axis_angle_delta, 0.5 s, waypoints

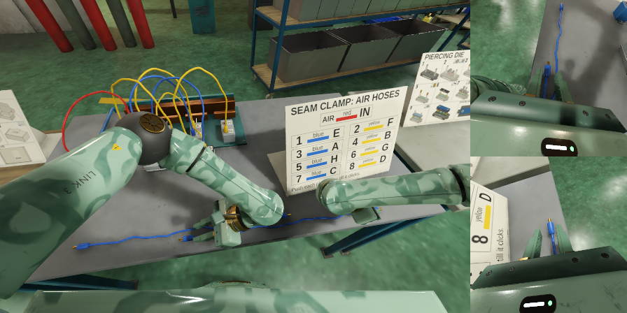R 347 -415 49, 12 -81 -57, -99 -14 -1, 29. L 268 101 52, -10 81 -58, 99 13 0, 25. Base. Head 0 52. Camera 124 0 572, 62 0 -78, 0 -100 0

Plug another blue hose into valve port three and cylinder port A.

right position: 0.1 -2.6 -3.2; rotation: 0.55 -0.44 0.72 0.2; gripper: 2.9
left position: -0.5 3.0 -3.0; rotation: 0.05 0.06 1.00 0.7; gripper: 2.5
base: 0.0 0.0 0.0
head: -0.1 0.0
